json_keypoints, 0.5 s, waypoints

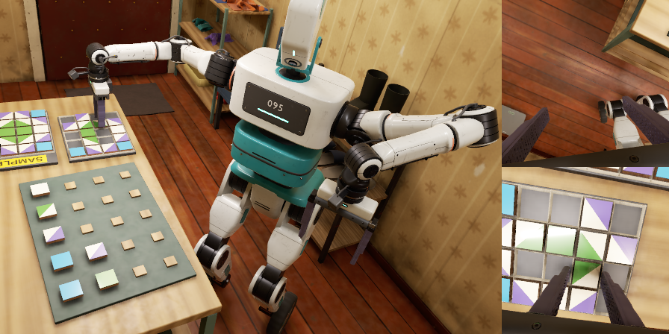R 159 -661 41, 0 0 -100, -55 -83 0, 54. L 374 303 216, 0 0 -100, 0 -100 0, 128. Base. Camera 1168 379 971, -74 -30 -60, -49 86 17
{"right": {"points": [158.6, -660.8, 161.4, 179.4, -630.5, 41.3, 138.5, -692.0, 41.4]}, "left": {"points": [374.1, 303.3, 335.7, 374.2, 229.3, 215.7, 374.1, 377.3, 215.7]}, "base": [0.0, 0.0, 0.000]}

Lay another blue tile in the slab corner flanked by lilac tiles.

{"right": {"points": [231.8, -613.2, 198.1, 244.4, -575.6, 78.0, 218.7, -651.2, 78.2]}, "left": {"points": [374.2, 303.4, 335.6, 374.3, 229.4, 215.6, 374.2, 377.4, 215.6]}}
